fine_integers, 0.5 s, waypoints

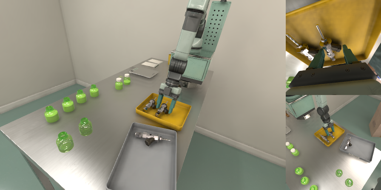R 464 3 31, 32 -3 -95, 7 100 0, 59. Camera 1015 160 439, -76 -40 -52, -50 87 7
46429,302,3136,1022,28134,-216,5950

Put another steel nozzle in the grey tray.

46736,306,2293,1029,28125,-203,5950
